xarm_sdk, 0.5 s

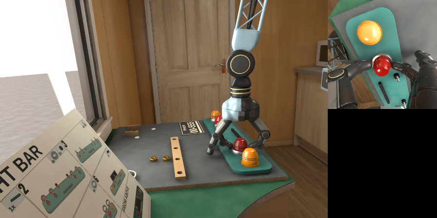R 485 117 40, 0 1 -100, 99 -11 0, 47, tips 0 -37 160, 30 95 176, 0 33 162, -30 95 177. Base. Camera 550 847 381, 24 -94 -26, -97 -22 -9
arm.set_servo_cartesian([485.0, 117.1, 39.8, 179.9, -0.4, 83.8])
arm.set_gripper_position(263)
arm.move_thumb(0.0, -37.5, 160.1)
arm.move_index(30.3, 95.0, 176.5)
arm.move_middle(0.0, 32.9, 162.1)
arm.move_ring(-30.3, 94.9, 176.5)
base.move(0.0, 0.0, 0.0)

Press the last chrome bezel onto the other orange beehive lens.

arm.set_servo_cartesian([485.1, 116.8, 61.6, 179.6, -0.4, 83.7])
arm.set_gripper_position(323)
arm.move_thumb(0.0, -42.2, 166.7)
arm.move_index(30.3, 112.0, 167.5)
arm.move_middle(0.0, 38.8, 168.9)
arm.move_ring(-30.3, 111.9, 167.5)
base.move(0.1, 0.0, 0.0)
